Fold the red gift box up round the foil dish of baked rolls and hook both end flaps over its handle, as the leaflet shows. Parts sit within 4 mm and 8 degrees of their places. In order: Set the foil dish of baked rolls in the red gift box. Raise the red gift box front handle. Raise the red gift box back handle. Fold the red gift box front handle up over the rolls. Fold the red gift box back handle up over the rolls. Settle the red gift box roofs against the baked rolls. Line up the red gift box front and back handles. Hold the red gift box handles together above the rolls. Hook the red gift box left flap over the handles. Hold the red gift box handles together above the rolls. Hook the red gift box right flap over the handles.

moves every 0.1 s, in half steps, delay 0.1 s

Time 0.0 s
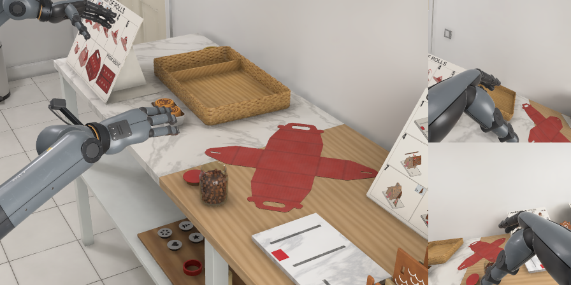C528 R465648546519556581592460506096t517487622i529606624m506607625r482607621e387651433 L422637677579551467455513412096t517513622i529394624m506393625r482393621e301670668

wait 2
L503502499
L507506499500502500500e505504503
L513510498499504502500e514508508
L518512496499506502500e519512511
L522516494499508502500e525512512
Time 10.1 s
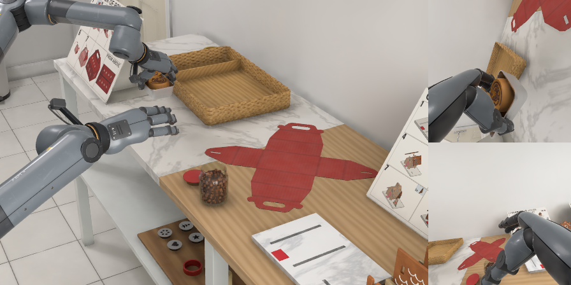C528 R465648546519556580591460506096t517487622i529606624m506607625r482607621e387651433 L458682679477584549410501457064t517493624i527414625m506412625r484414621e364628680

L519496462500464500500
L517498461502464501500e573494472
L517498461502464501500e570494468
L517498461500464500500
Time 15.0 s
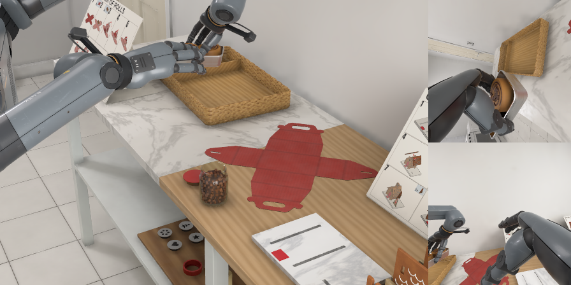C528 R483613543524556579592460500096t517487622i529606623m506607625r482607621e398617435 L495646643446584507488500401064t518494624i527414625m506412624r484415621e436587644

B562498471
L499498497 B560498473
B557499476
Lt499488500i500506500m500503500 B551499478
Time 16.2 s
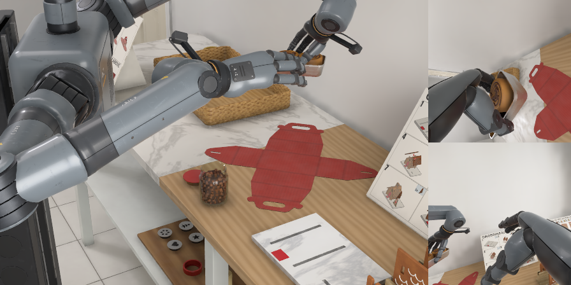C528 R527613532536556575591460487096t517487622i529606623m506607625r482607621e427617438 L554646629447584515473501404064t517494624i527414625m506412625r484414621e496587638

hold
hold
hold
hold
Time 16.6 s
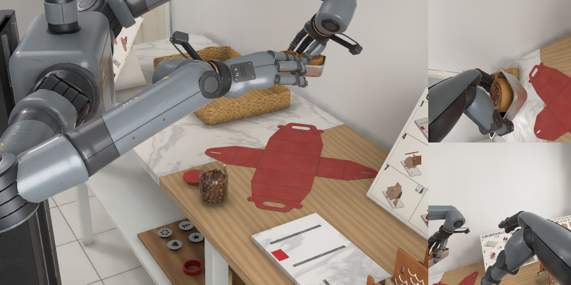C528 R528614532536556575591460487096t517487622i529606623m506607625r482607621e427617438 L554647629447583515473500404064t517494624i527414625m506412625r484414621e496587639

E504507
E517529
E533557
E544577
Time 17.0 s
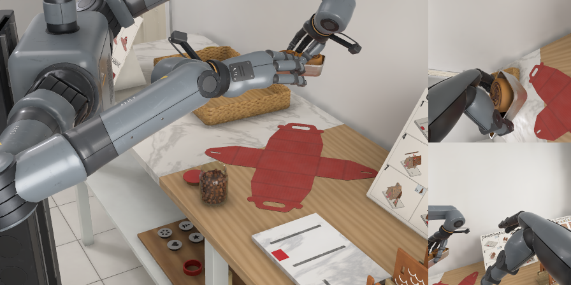C528 R528614532536556575591460487096t517487622i529606623m506607625r482607621e427617438 L554646629447584515473501404064t517494624i527414625m506412625r484414621e496587639

Lt501488500i500506500r499502500 E544575
E531553
hold
hold
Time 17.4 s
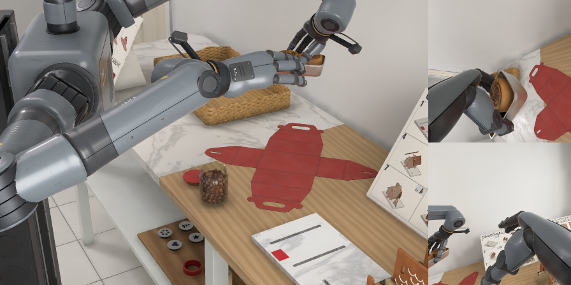C528 R527613532536556575591460487096t517487622i529606623m506607625r482607621e427617438 L554646629447584515473500404064t517494624i527414625m506412625r484415621e496587639

hold
hold
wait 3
R499498502502500501500
R498496503508500502500
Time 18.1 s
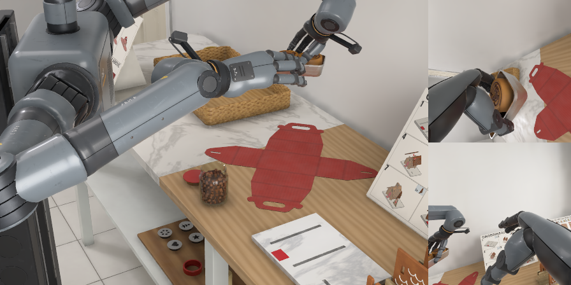C528 R528614532536556575591460487096t517487622i529606623m506607625r482607621e427617438 L554646629447584515473500404064t517494624i527414625m506412625r484415621e496587639

R496492507518498505500
R494486510526496510500e503512499
R493480512533496514500e509520500
R492474514543496517500e508524498
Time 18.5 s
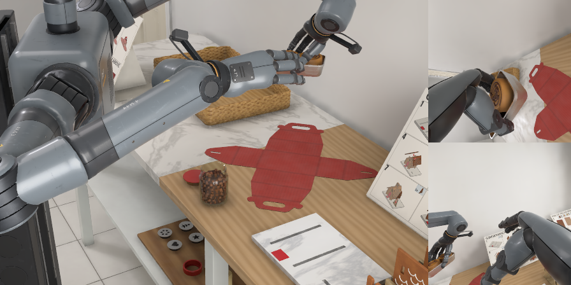C528 R527612533532548581593466483096t517487622i529606623m506607625r482607621e427618438 L554646629447584515473500404064t517494624i527414625m506412625r484415621e496587639

R491468516553494521500e509528500
R494462515561492525500e510528499
R496456511570490530500e515532502
R501450507577490534500e521538503
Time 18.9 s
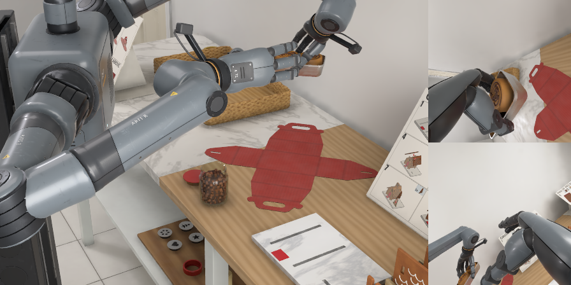C528 R525604537523518596597489479096t517487622i529606623m506607625r482607621e429624438 L554646629447584515473501404064t517494624i527414625m506412625r484415621e496587639

R504450500581488539500e527544506
R513452493587484545500e529546505
R521456487592482549500
R531464485595482556500
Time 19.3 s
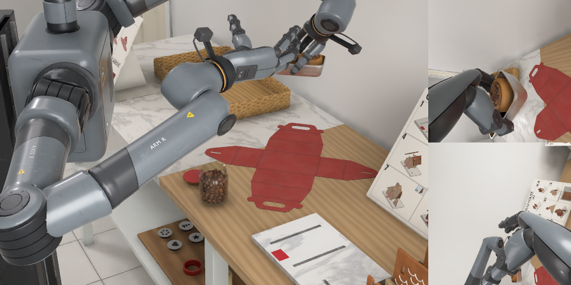C528 R526591537517464592596529494096t517487622i529606623m506607625r482607621e435632439 L554647629447584515473501404064t517494624i527414625m506412625r484415621e496587639

R540478486596480561500
R549496491596476566500
R559516501595474572500
R565540516591472579500
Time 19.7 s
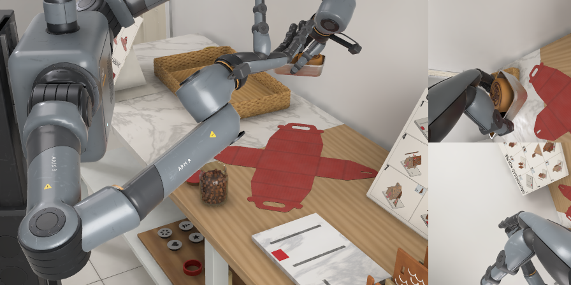C528 R536584533533421551571556541096t517487622i529606623m506607625r482607621e445642442 L554646629447584515473501404064t517494624i527414625m506412625r484415621e496587639

R563562535584472584500 Lt501487500i501506500r499502500
R556582559579472588500 Li501506500r499502500
R543600582570474592500 Li501506500r499502500
R528616601560474598500 Li501506500r499502500
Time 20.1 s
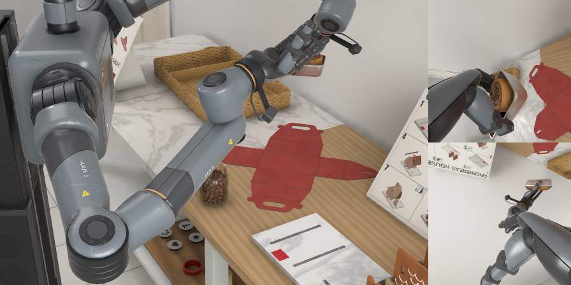C528 R551598539575435511524543587096t517487622i529606623m506607625r482607621e460648448 L554646629447584515473501404064t517494624i527414625m506412625r484415621e496587639

R513632608552478603500e570494535 Li501506500r499502500
R502638595545488608500e564488534 Li501506500r499502500
R503624564540500605500e553482528 Li501506500r499502500
R505600535533508597500e543478522 Li501506500r499502500
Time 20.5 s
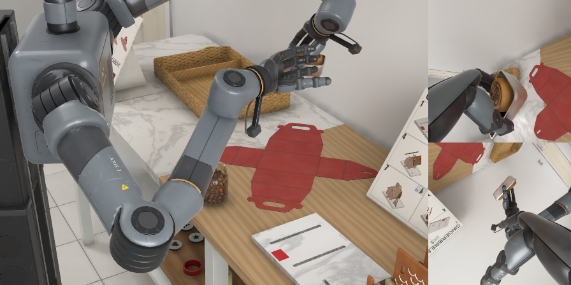C528 R556628561600502509491505599096t517487622i529606623m506607625r482607621e475650457 L554646629447584515473501404064t517494624i527414625m506412625r484415621e496587639

R505582519526514588500e537476516 Li501506500r499502500
R497570514523518582500e534476517 Li501506500r499502500
R489560515520520575500e531476518 Li501506500r499502500
R481550517515518571500e530474517 Li501506500r499502500
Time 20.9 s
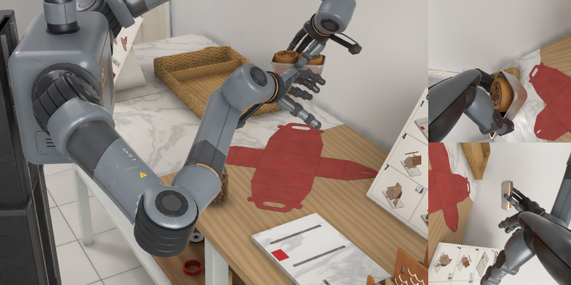C528 R556650567577563506507481598096t517487622i529606623m506607625r482607621e483646462 L554646629447584515473501404064t517494624i527414625m506412625r484415621e496587639

R474542518511518566500e527478517 Lt500488500i501506500r499502500
R469534515506518559500e523482515 Li501506500r499502500
R468528512506516551500e520482514 Li501506500r499502500
R469522510502514545500e516484512 Li501506500r499502500
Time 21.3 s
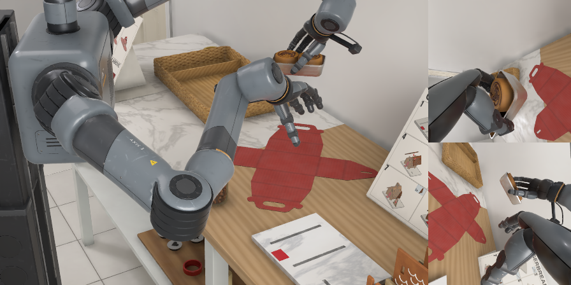C528 R550661571539592505531482593096t517487622i529606623m506607625r482607621e489641466 L554646629447584515473501404064t517494624i527414625m506412625r484415621e496587639

R472516509502512538500e515486513 Li501506500r499502500
R475510509500510532500e513488510 Li501506500r499502500
R478506506500508525500e509490508 Li501506500r499502500
R485504503499506518500e506492506 Li501506500r499502500
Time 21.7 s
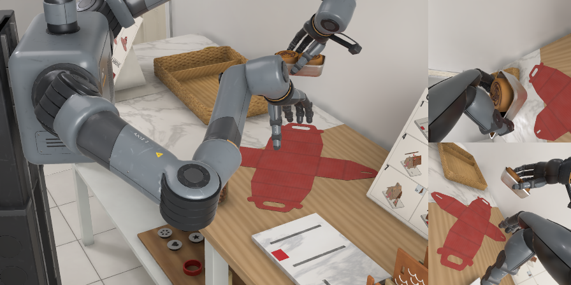C528 R542665573510599504544492589096t517487622i529606623m506607625r482607621e493638468 L554647629447583515473501404064t517494624i527414625m506412625r484415621e496587639

R490504501499504511500 Li501506500r499502500
Li501506500r499502500
Li501506500r499502500
R500498500 Li501506500r499502500
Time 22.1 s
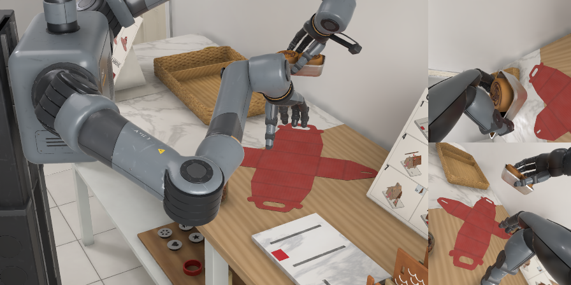C528 R540666573501600503548497588096t517487622i529606623m506607625r482607621e494637469 L554646629447584515473500404064t517494624i527414625m506412625r484415621e496587639

Li501506500r499502500
Li501506500r499502500
R498506499 L498510499i501506500r499502500
R498514499 L498528499i501506500r499502500e502502492
R500528500 L498554499i501506500r499502500e508512491
R500542500502500501500 L498578499501502503500i501506500r499502500
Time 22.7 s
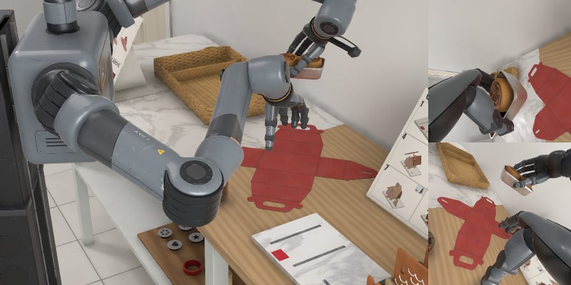C528 R540667573501600503547497588096t517487622i529606623m506607625r482607621e493638469 L554650629447583515473500404064t517494624i527414625m506412625r484415621e496587638

R499552502 L496596500i501506500r499502500
R499556502 L496602500501502503500i501506500r499502500
R499554502 L496602500i501506500r499502500
R498556499 L494602499502500501500i501506500r499502500
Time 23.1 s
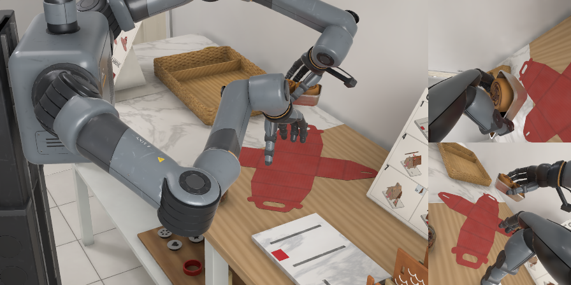C528 R540678573501600504547497588096t517487622i529606623m506607625r482607621e491643469 L553669629445582516472500404064t517494624i527414625m506412625r484415621e500596637

R500550500 L495600497i501506500r499502500
R500544500 L497598498499502502500i501506500r499502500
R500532500 L498592499i501506500r499502500
R497518501 L497584501i501506500r499502500
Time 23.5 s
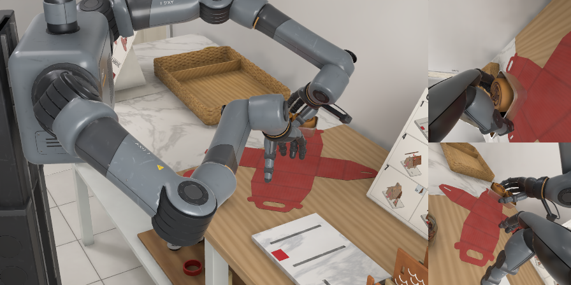C528 R540689573501600503548497588096t517487622i529606623m506607625r482607621e489648470 L552692628444581517472500404064t517494624i527414625m506412625r484415621e503609634

R497506501 L498566499501500498500i501506500r499502500
L498546499i501506500r499502500
L500526500i501506500r499502500
L500508500i501506500r499502500
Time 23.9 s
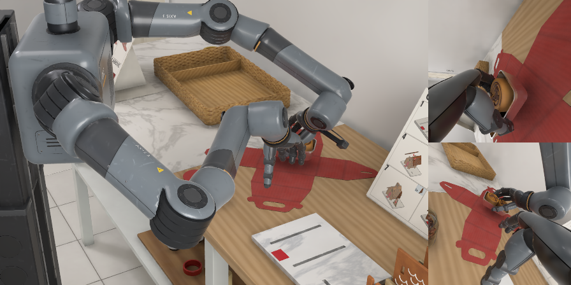C528 R539692574501600503547497588096t517487622i529606623m506607625r482607621e489649470 L551707628444581517472501404064t517494624i527414625m506412625r484415621e504620630

Li501506500r499502500
Li501506500r499502500
Li501506500r499502500
Li501506500r499502500
L500502500i501506500r499502500
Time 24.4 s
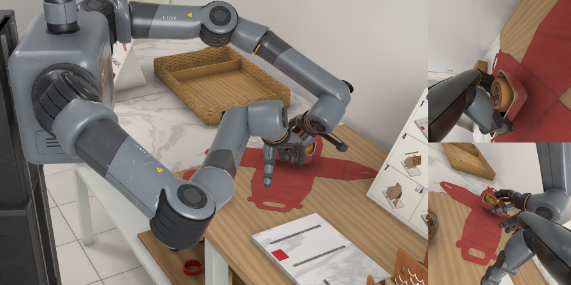C528 R539692574501600503547497588096t517487622i529606623m506607625r482607621e489649470 L551708628444581517472501404064t517494624i527414625m506412625r484415621e504621630

R500500500 L497512498500502500500t499488500i501506500r499502500
L494520499500504500500i501506500r499502500
L496518500i501506500r499502500
L500510500t500487500i501506500m500504499r499502500
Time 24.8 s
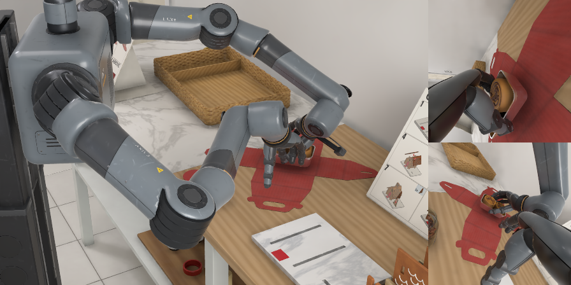C528 R539692573501600503547497588096t517487622i529606623m506607625r482607621e489649470 L551711628444581518470501405064t516494624i527414625m506412625r484414621e504622630

L500504500t501487500i501506500r499502500
Li501506500r499502500
Li501506500r499502500
Li501506501r499502500
L500500500t500491500i501504500m500503500r499501500
Lt500498500i500501500m500501500
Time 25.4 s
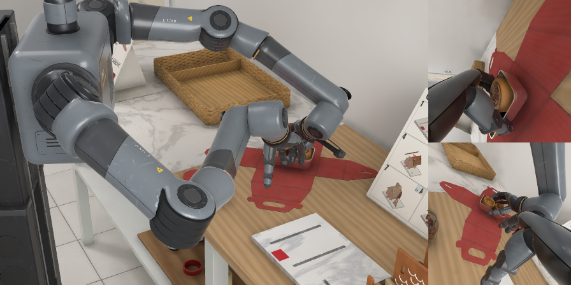C528 R539692574501600503547497588096t517487622i529606623m506607625r482607621e489649470 L551712628445581518470501405064t517494624i527414625m506412624r484414621e504623629

Lt500501500i500500499m500499500r500499500
Lt500501500i500499500m500499500r500498500
Lt500502500i500498500m500498500r500497500
Lt500502500i500497500m500497500r500497500
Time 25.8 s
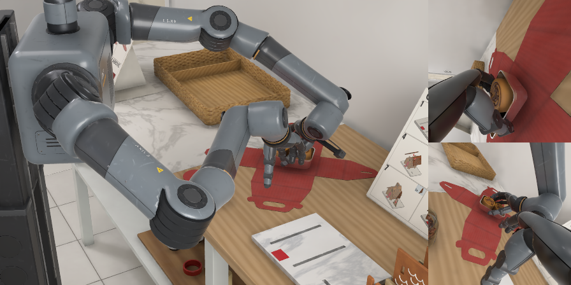C528 R539692574501600503547497588096t517487622i529606623m506607625r482607621e489649470 L551713628445581518470501405067t517495624i527413624m506411624r484414621e504624629

Lt500506500i501492500m500494500r499492500
Lt500511500i501488500m500489500r499489500
Lr499489500
hold
hold
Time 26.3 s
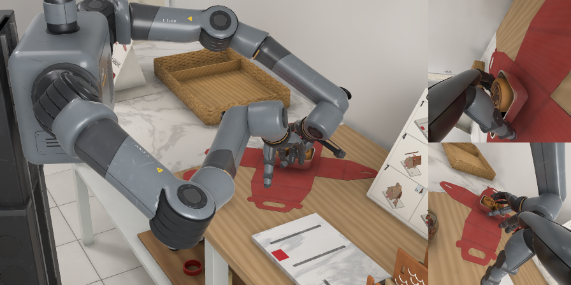C528 R539692574501600504547497588096t517487622i529606623m506607625r482607621e489649470 L551713628445581518470501405089t516506624i528401624m506401625r483402621e504624629

hold
L500498500
L503488499
L506476497
L512460495
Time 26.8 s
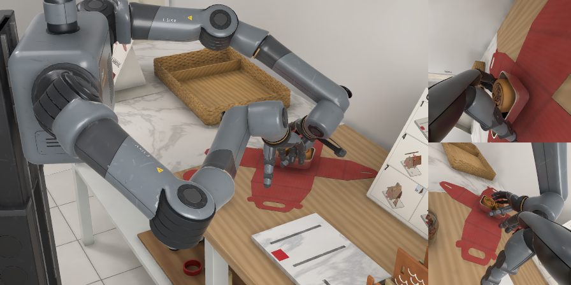C528 R539692574501600503547497588096t517487622i529606623m506607625r482607621e489649470 L551711628445581518470501405092t516507624i529400624m506399624r483399621e504623629

L515446494
L517440494
L517444494
L514458496
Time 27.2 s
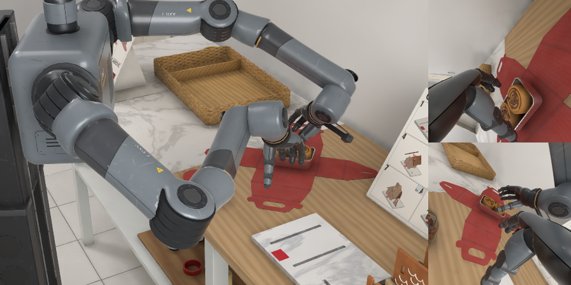C528 R539692573501600504547497588096t517487622i529606623m506607625r482607621e489649470 L555699627445581518470501405092t517507624i529400624m506399624r483399621e504617629

L508472498
L503488499
L500496500
hold
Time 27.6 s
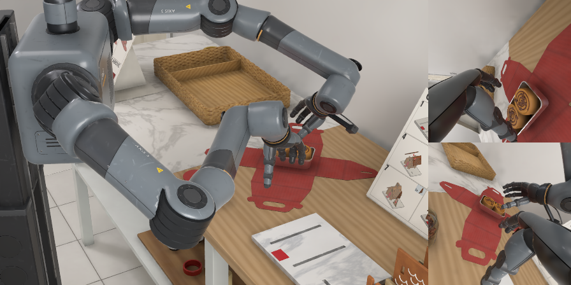C528 R539692574501600503547497588096t517487622i529606623m506607625r482607621e489649470 L556694626445581518470501405092t516507624i529400624m506399624r483399621e504614629

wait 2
Lt500501500i500499500m500508500r500502500
Lt500503499i500497500m500528493r502523498
Lt500504499i500496500m500549473r504551481
Lt500504499m500547459r504556456
Li500499500m500529459r502537452
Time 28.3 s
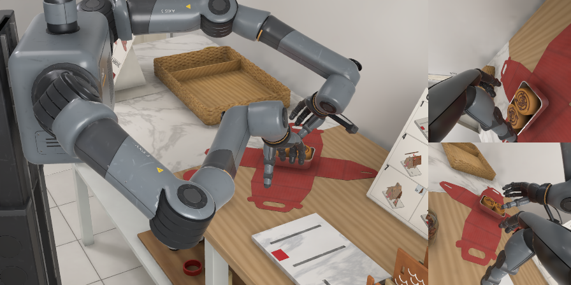C528 R539692574501600504547497588096t517487622i529606623m506607625r482607621e489649470 L556694626445581518470501405081t516509623i529396624m506427617r485424618e504614629

hold
Li500498499
Lt501501500m500500497r500500494
hold
